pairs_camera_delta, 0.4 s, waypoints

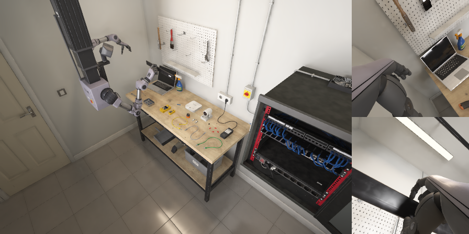R -174 -466 1891, 75 -45 48, 6 -68 -73, 24, tips 15 20 109, 23 75 109, 5 45 63, -12 43 56, -27 36 55. L -598 -784 2363, 5 76 65, -75 45 -48, 96, tips 15 12 123, 26 -105 124, 5 -106 125, -16 -106 122, -40 -102 103. Base. Camera 1419, -5 -76 -65

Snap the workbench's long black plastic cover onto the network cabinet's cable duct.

R: position x=+0 y=+0 z=+0 grip=-15 thumb thumb_x=+5 thumb_y=+27 thumb_z=-11 index index_x=-2 index_y=-25 index_z=-12 ring ring_x=+0 ring_y=+0 ring_z=+0 little little_x=+0 little_y=+0 little_z=+0 | L: position x=+0 y=+0 z=+0 | base forward=-2 left=-12 turn_left=+0.0
